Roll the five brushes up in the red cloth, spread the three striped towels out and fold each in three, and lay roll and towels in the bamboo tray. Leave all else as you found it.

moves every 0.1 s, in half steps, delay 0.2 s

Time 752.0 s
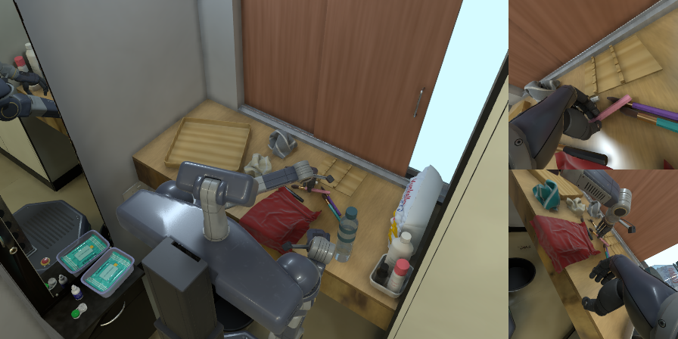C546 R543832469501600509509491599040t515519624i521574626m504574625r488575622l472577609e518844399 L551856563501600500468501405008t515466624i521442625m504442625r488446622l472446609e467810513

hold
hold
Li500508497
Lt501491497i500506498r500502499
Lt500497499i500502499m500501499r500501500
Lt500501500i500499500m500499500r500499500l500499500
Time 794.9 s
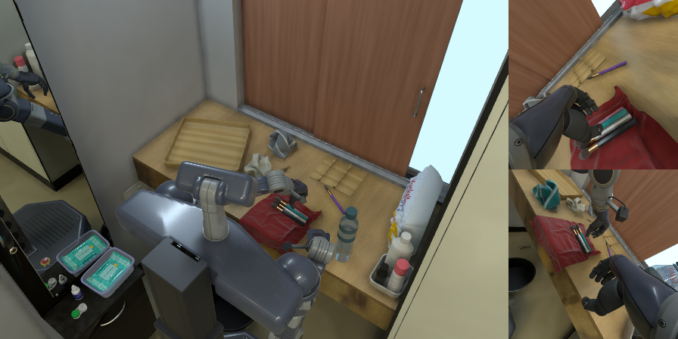C546 R543832469501600509509491599040t515519624i521574626m504574625r488575622l472577609e518843399 L538845535499600502428501431026t515474624i522433626m504433625r487433622l472430609e446816516

L564490523497520497500
L564494523500520497500
L561500523500518497500
L561508523500516497500
L560514521501516499500
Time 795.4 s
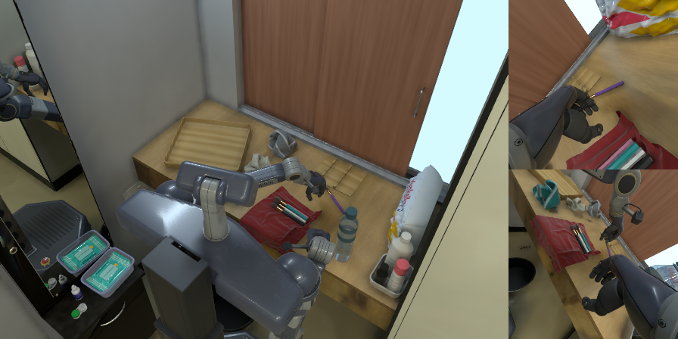C546 R543832469501600509509491599040t515519624i521574626m504574625r488575622l472577609e518843398 L556843542500600500416500446026t515474624i522433626m504433625r487433622l472430609e459808518

L560518521501516499500
L560518521503516497500
L554518518503514497500
L533510510501510499500
hold
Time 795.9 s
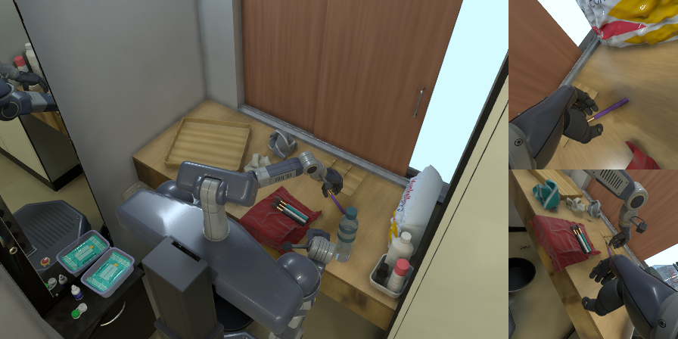C546 R543833469501600509509491599040t515519624i521574626m504574625r488575622l472577609e518843398 L573847548501600500409500459026t515474624i522433626m504433625r487433622l472430609e476799514

L497500500
hold
hold
hold
L499512499
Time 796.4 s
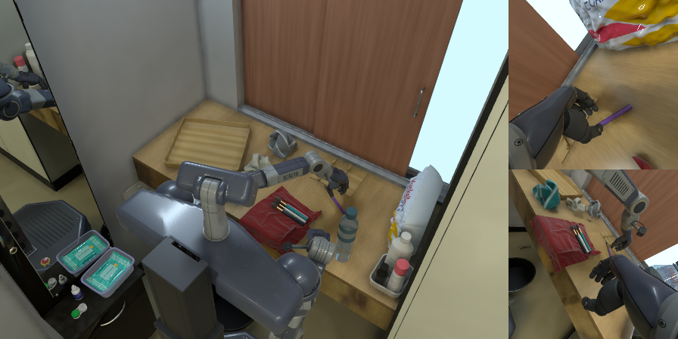C546 R543832469501600509509491599040t515519624i521574626m504574625r488575622l472577609e518843398 L576848549501600500408501462026t515474624i522433626m504433625r487433622l472430609e478798514

L497526497
L497532497
L497530497
L500522497
L499514499
